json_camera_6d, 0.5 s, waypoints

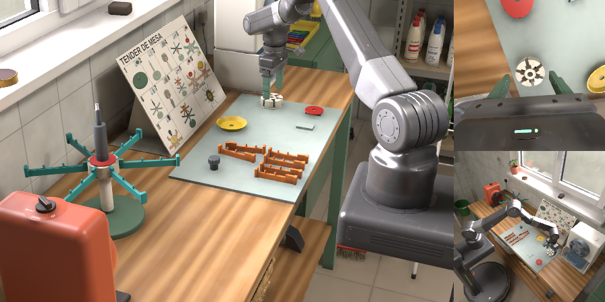R 144 -192 1984, 0 88 48, -48 42 -77, 83. Base. Camera 859, 1 -87 -49
{"arm": {"position": [0.144, -0.192, 1.984], "rotation": [0.880, 0.232, -0.415, -0.475, 0.423, -0.772], "gripper": 0.083}, "base": [0.000, 0.000, 0.000]}

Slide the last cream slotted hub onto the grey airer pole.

{"arm": {"position": [0.141, -0.162, 2.000], "rotation": [0.876, 0.239, -0.419, -0.482, 0.429, -0.764], "gripper": 0.083}, "base": [0.000, 0.000, 0.000]}
